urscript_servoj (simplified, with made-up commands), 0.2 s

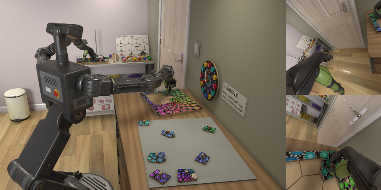R joints 81 27 -77 44 80 -54 -5, 711 -235 34, 0 -1 -100, 94 34 0, 13, tips 15 32 125, 24 59 126, 6 61 125, -10 41 60, -21 40 55. L joints 89 67 -52 125 79 -99 53, 413 270 234, 0 0 -100, -100 0 0, 96, tips 15 12 123, 21 -106 124, 4 -106 125, -13 -107 122, -28 -104 102. Torso joints 364. Base. Camera -719 -1185 748, 70 59 -40, 64 -77 0
right: servoj([1.4149, 0.4764, -1.3407, 0.7757, 1.4048, -0.9345, -0.0833])
right: rq_move(221)
right: set_thumb([0.015, 0.032, 0.125])
right: set_index([0.024, 0.059, 0.126])
right: set_middle([0.006, 0.061, 0.125])
right: set_ring([-0.010, 0.041, 0.060])
right: set_little([-0.021, 0.040, 0.055])
left: servoj([1.5454, 1.1622, -0.9151, 2.1866, 1.3812, -1.7345, 0.9246])
left: rq_move(0)
left: set_thumb([0.015, 0.012, 0.123])
left: set_index([0.021, -0.106, 0.124])
left: set_middle([0.004, -0.106, 0.125])
left: set_ring([-0.013, -0.107, 0.122])
left: set_little([-0.028, -0.104, 0.102])
set_torso([0.364])
set_base([0.000, 0.000, 0.0000])

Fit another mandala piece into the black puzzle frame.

right: servoj([1.4150, 0.4773, -1.3409, 0.7772, 1.4043, -0.9347, -0.0824])
right: rq_move(182)
right: set_thumb([0.015, 0.024, 0.125])
right: set_index([0.024, 0.067, 0.126])
right: set_middle([0.006, 0.067, 0.125])
right: set_ring([-0.010, 0.041, 0.062])
right: set_little([-0.021, 0.039, 0.058])
left: servoj([1.5457, 1.1625, -0.9147, 2.1874, 1.3817, -1.7348, 0.9250])
set_base([0.000, 0.000, -0.0003])
